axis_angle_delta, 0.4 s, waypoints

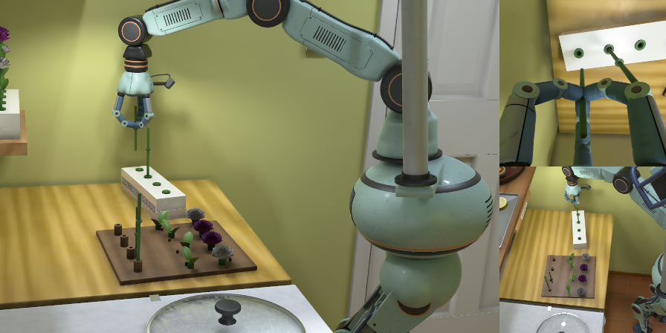R 645 91 178, -1 0 -100, -18 98 1, 1, tips 0 -9 132, 7 4 132, -8 4 132. Base. Camera -255 1771 661, 31 -90 -29, -94 -34 6

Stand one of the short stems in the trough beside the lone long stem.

position: 0.3 -0.8 -2.8; rotation: -0.54 -0.84 0.12 0.3; gripper: 0.0; thumb: 0.0 0.9 -0.7; index: -1.3 -0.8 -1.1; middle: 1.3 -0.7 -1.1
base: 0.0 0.0 0.0
